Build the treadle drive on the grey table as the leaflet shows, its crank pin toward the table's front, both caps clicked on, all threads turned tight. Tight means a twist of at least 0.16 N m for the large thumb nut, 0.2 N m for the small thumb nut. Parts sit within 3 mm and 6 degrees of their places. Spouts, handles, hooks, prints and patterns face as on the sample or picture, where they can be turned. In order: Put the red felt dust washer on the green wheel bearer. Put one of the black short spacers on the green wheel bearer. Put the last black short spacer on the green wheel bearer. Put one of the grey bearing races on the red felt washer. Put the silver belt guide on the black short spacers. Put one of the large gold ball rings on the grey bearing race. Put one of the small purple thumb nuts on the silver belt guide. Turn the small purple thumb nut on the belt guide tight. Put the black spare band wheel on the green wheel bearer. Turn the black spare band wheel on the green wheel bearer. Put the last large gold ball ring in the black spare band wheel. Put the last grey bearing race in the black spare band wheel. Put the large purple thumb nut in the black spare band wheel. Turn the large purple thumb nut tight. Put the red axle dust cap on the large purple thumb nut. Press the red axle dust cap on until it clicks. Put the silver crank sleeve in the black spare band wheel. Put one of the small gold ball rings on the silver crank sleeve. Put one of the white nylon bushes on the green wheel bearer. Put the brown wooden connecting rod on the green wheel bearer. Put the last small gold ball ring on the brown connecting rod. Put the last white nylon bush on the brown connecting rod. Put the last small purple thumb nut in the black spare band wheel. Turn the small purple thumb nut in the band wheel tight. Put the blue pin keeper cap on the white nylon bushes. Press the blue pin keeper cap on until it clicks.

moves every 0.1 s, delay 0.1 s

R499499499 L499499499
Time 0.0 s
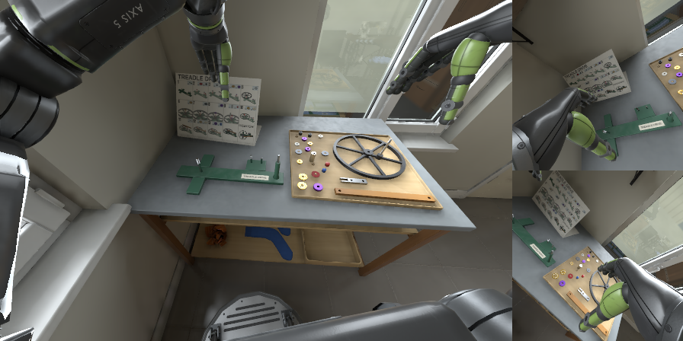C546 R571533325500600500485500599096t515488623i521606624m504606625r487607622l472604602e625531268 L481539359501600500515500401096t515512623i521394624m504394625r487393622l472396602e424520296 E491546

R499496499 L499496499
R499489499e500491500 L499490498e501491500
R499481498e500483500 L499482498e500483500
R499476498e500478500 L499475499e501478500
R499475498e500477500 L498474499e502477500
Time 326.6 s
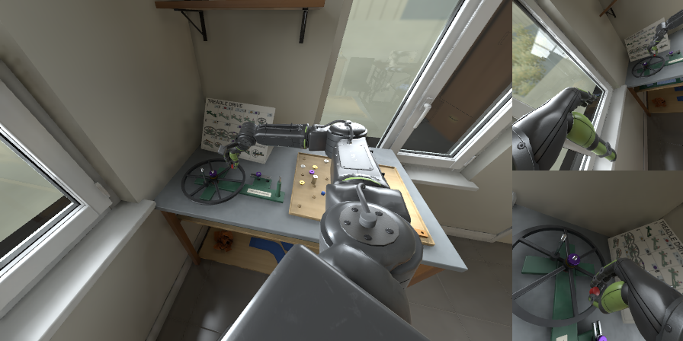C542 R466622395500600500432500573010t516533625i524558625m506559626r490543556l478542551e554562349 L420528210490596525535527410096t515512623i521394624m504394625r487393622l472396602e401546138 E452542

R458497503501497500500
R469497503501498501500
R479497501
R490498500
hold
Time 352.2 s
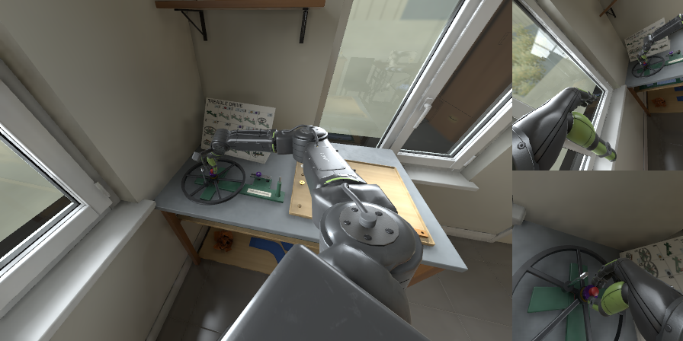C542 R448628394500600500429500570022t515528624i524565625m506565625r490540566l479539560e537567351 L420528210490596525535527410096t515512623i521394624m504394625r487393622l472396602e401546138 E452542

hold
Rt500506500i500496500m500496500
hold
Ri500496500m500496500
Rt499500500i500495500m500496500
Rm500501500
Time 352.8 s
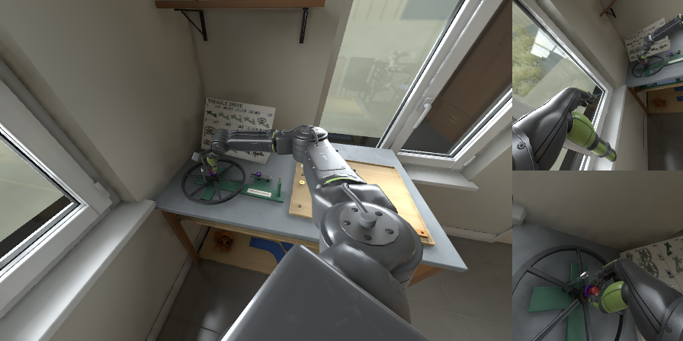C542 R448628394500600500429500570014t515532625i524561625m506562625r490540566l479539560e537567351 L420528210490596525535527410096t515512623i521394624m504394625r487393622l472396602e401546138 E452542

Ri500495500
R501499499500500499500t500503499i500500499m500499499
Rr500500499l500500499
hold
Rm500499500
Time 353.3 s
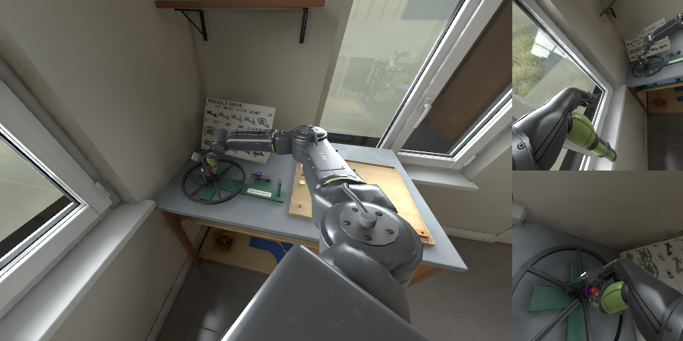C542 R448628394501600500429500570014t515533624i524560625m506562625r490540565l478539559e537566351 L420528210490596525535527410096t515512623i521394624m504394625r487393622l472396602e401546138 E452542

Rr500500499
hold
Rl501500499
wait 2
R500498500
R500497500
R501496500
R501496500m500498500
hold
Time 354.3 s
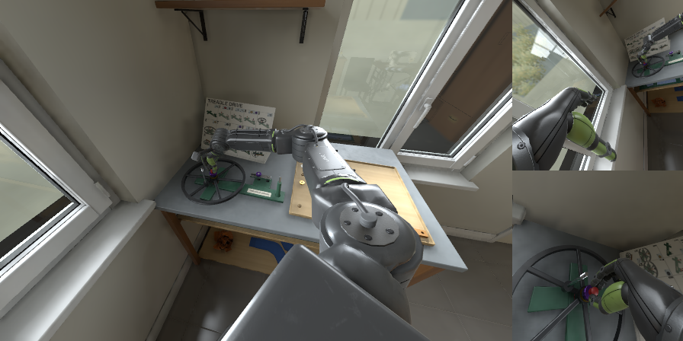C542 R448627394501600500429500570014t515533624i524560625m506562625r490540564l479539558e537566351 L420528210490596525535527410096t515512623i521394624m504394625r487393622l472396602e401546138 E452542

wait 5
Rt500501500
Rt500499500
Rt500498500i500502500m500502500
Rt500495500i500505500m500505500
Rt500494500i500506500m500507500
Ri500505501r500500501l500500501
hold
